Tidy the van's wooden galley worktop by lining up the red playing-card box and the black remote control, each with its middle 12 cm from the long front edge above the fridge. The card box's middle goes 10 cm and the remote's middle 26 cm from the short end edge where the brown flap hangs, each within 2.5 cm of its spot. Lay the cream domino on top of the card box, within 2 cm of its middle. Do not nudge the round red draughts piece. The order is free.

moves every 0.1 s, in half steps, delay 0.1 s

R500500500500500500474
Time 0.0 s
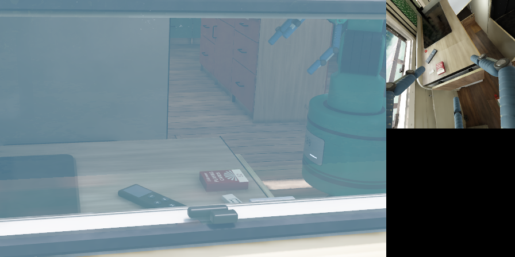C519 R561569590434568470452493588128e641459722

R493508491499502498500
R483518476499502496500
R470534452498508492500
R459548433494512487500
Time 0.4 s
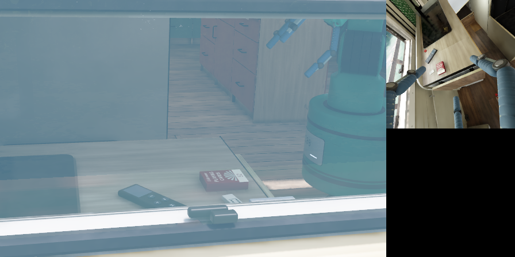C519 R558571587435570470453494588117e640459718

R451560420490518480500
R447562419489522476500
R449558421489526474500
R451558422491528474500
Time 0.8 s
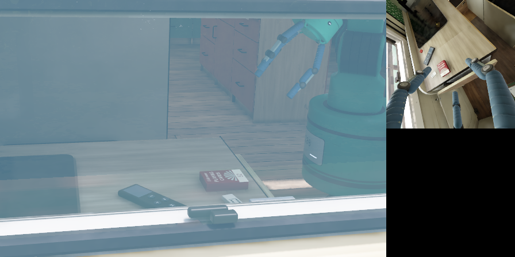C519 R548583572442577475466505594102e632459695

R455554427491528474500
R453556428491528474500
R451562427491530475500
R450564425492530477500
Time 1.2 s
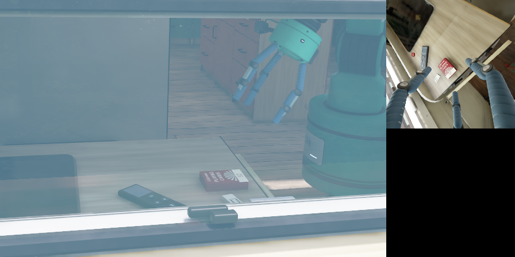C519 R539596556453586481489515598102e621464672

R451566428494526479500
R453568436495520483500
R462558454495512489500
R475546476496506495500
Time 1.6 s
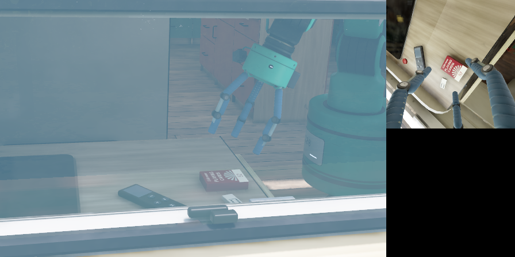C519 R529609542463592486509518598102e608473651

R486528494498504499500
hold
hold
hold
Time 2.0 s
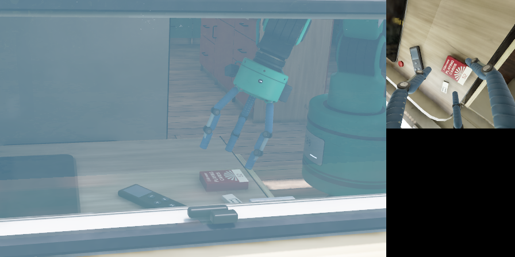C519 R526615540464592486512519597102e603478646

hold
R500500500
R499502498
R495514497
R489528497
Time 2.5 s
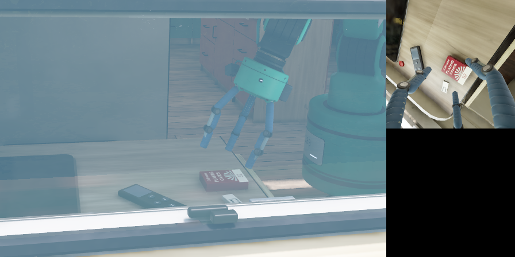C519 R526615540464592486511519597102e604478646

R484540494
R481544493
R484540494
R489530497
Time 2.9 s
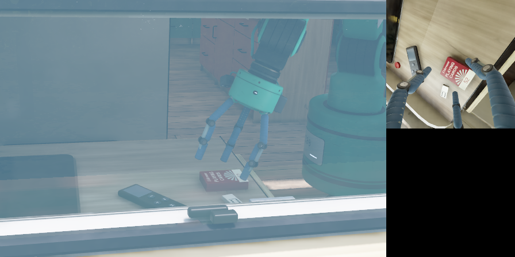C519 R523622539464592486511519598102e601481642

R493518498
R496512499
R496504499
hold
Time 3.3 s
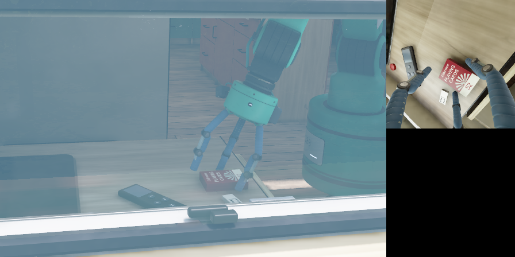C519 R521627539464592486511519597102e599484639

R500500500500500500474
hold
hold
hold
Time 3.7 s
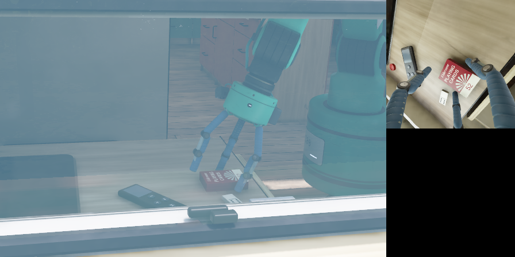C519 R521627538464592486511519597101e598484639

hold
hold
R500496500
R500488500
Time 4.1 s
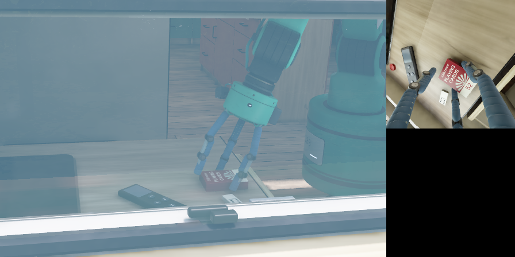C519 R521627539464592486511519597078e598484639

R501474502500500500497
R499456504
R496446507
R494450514
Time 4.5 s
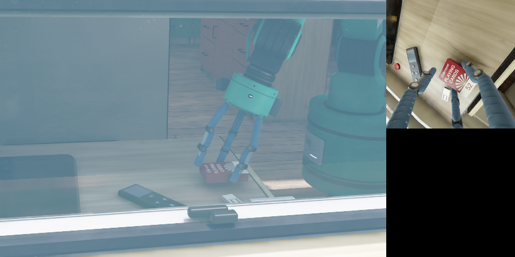C519 R521619539464592486511519597078e600481643

R493462519
R495478514
hold
R500500500
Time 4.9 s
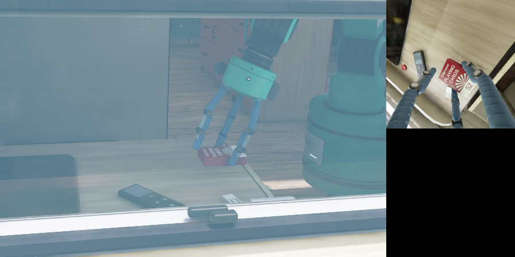C519 R520614542464592486511519597078e601478646

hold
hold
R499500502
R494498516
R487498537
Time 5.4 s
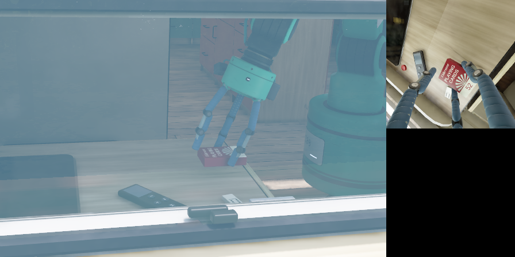C519 R520615542464592486511519598078e601478646

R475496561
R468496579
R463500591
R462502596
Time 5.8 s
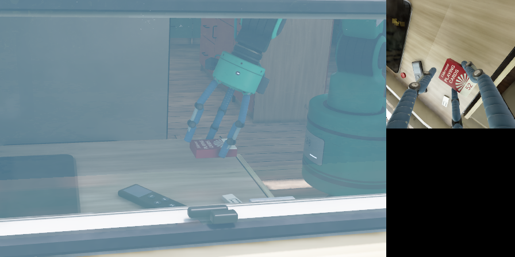C519 R515614555464592486511520597078e600475652

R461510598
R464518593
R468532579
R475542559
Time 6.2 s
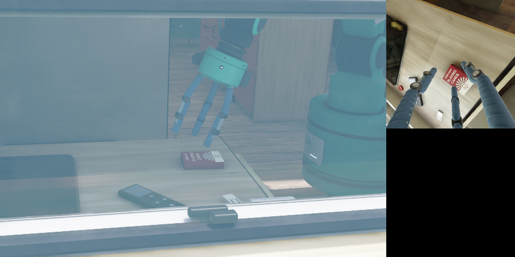C519 R507617574464592485511520597075e599472662

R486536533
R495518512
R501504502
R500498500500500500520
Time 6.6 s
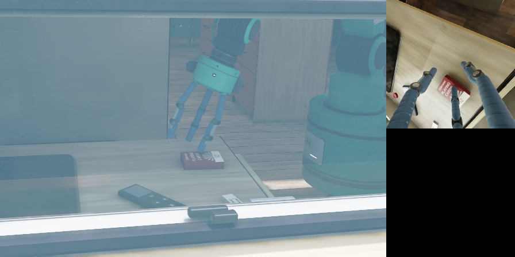C519 R504623580464592486511520597075e597473664

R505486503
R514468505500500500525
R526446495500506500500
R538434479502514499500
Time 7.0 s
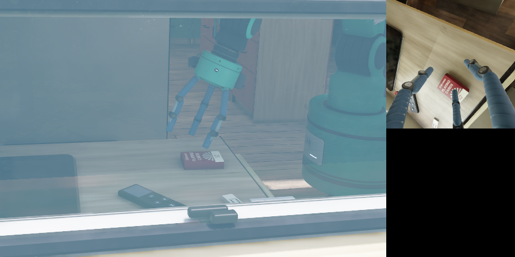C519 R506618581464592485511520597100e599471666

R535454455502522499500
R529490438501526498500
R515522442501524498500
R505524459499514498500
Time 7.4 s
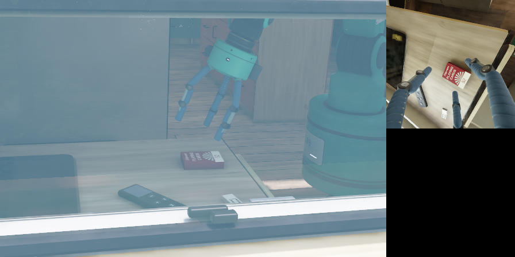C519 R513613570463593493528518594100e602472661

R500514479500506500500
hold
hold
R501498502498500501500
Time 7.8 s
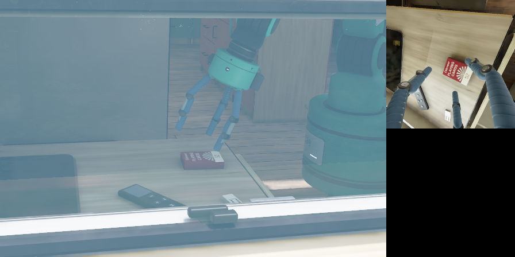C519 R513615567463593494531518593100e601474657

hold
hold
R496514499
R487534497
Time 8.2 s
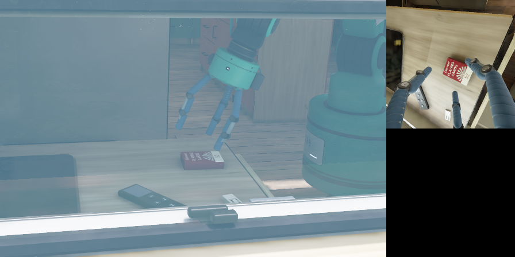C519 R513615567463593494531519593100e601473658

R481550497
R481550497
R485540498
R489526497
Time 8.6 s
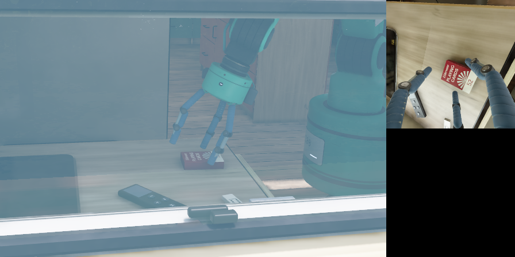C519 R509625567463593494531519593100e597477653

R494512500
R498504501500500500500
hold
R500498500500500500474
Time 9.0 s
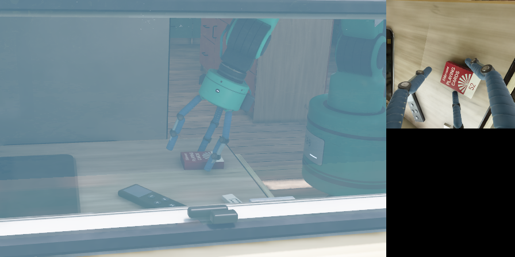C519 R508627567463593494531519593100e595479652

hold
hold
hold
hold
hold
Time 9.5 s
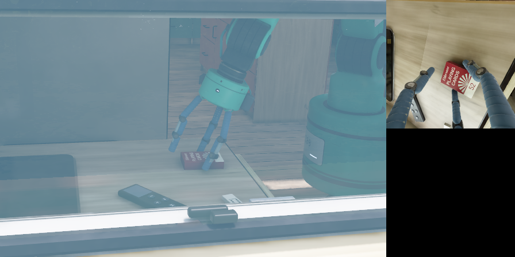C519 R508627567463593494531519593076e595479652

R500496500
R500486500500500500497
R501472502
R499456504
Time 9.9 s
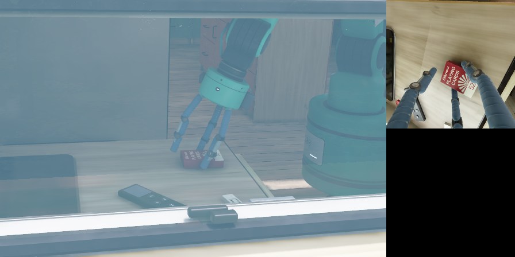C519 R508626567463593494531519593076e595479652

R496446509
R494450514
R495464518
R495482512
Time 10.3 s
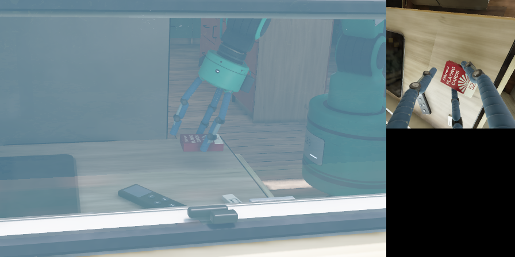C519 R507616569463593494531519593076e598475656

R499494504
hold
hold
R493498521500498500500
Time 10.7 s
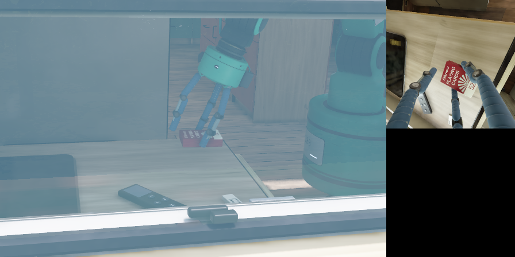C519 R507615570463593494531519593076e598474658

R484502540500496500500
R480520555500492500500
R481542551500490500500
R487554537500492500500
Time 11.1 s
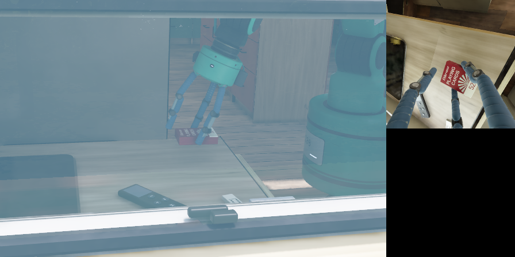C519 R504617578463593492527519594076e598473662

R494548516
R501536502
R500522500500500500517
R501510502
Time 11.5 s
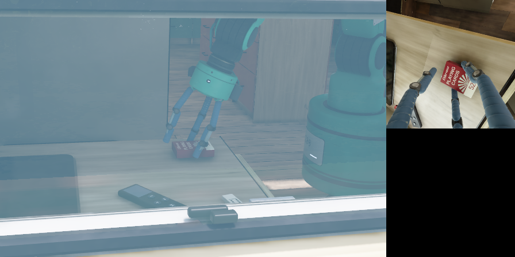C519 R503627581464593491525519595076e595475661

hold
hold
R500498500
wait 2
R509480502
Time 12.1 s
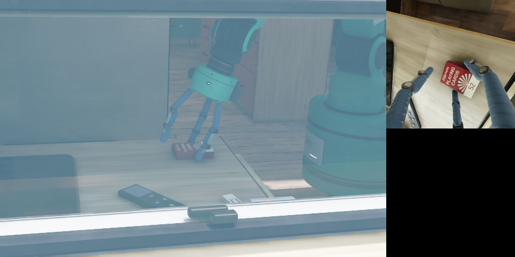C519 R503627581464593491525519595093e594476660

R518460497500500500482
R533440476
R543440446500496500500
R550450420500492500500
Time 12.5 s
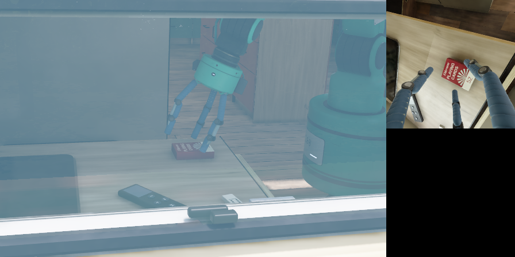C519 R506621580463593491525519595093e598473663

R549466406500490500500
R543486395500488500500
R542488391500486500500
R540492391499486498500
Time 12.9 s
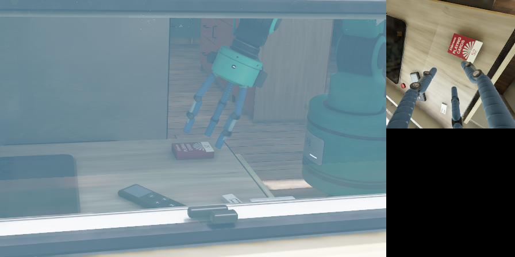C519 R517613559463592489518519597075e603474654

R538498392498486499500
R538500392498486499500
R538502392498486501500
R534504399498488501500
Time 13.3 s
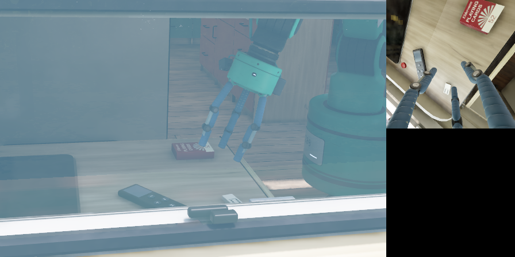C519 R524612539465593486510518598075e603478645

R529508411498492501500
R515512436
R504520462498496499500
R500514485
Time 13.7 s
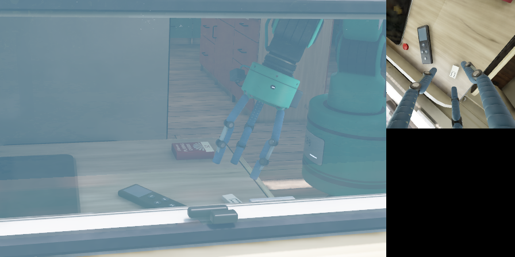C519 R530614521465593484504518598075e603484634

hold
hold
hold
R491520496
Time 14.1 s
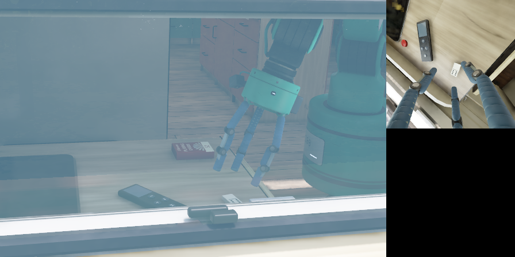C519 R530615519466593483503519598075e602485633

R485540492
R480554489
R483548492
R486532494
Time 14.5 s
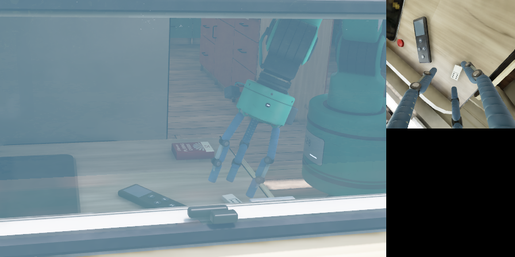C519 R527622517467593483503519598075e599489629

R491522496
R498508499
R500502500
hold
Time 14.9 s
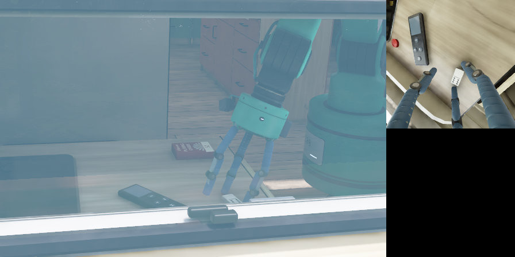C519 R525627516466593483503519598075e598492627

R500500500501500502477
hold
R500500500500500500500
hold
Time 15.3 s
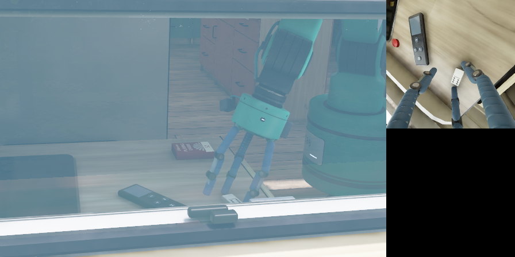C519 R525627516466592483502519598075e598492627

hold
hold
R500496500
R500488500500500500496
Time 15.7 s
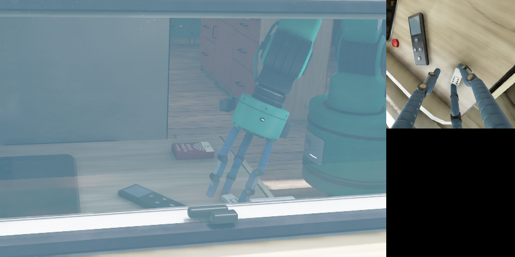C519 R525628516466592483503519598056e598492627

R500476500
R499458504
R496446509
R494448516
